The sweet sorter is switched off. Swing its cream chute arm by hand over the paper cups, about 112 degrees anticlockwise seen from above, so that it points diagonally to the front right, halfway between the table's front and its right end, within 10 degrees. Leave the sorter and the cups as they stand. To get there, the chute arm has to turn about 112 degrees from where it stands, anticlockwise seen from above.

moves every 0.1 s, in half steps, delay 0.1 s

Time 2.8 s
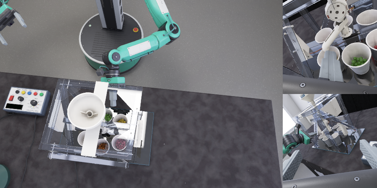C569 R361692390562513423424532444110e283740493 L468727318503542409420556523000e537731425

Le500490497
hold
hold
hold
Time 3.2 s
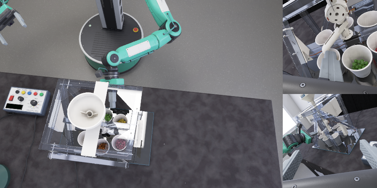C569 R361692391562513423424532444110e283740494 L468727317503541409421556523000e537726423

hold
L500498503
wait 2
L505500484499502492500
L509504463498506480500
L511506450499508476500
L512504443503508474500
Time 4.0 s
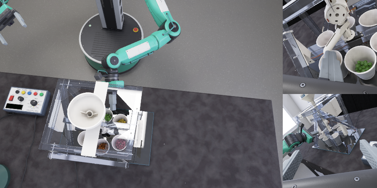C569 R361692390562513423424532444110e283740494 L468728312504540408427564524000e535724422

L512502440507508478500
L510502442508506483500
L508504445508502493500
L507506447509500502500
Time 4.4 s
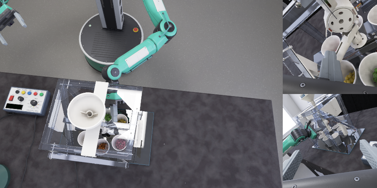C569 R361692390562513423424532444110e283740494 L471729298506544410438572531000e527719417

L503510454508502506500
L501516463507502508500
L501518473505500507500
L501514480503500505500
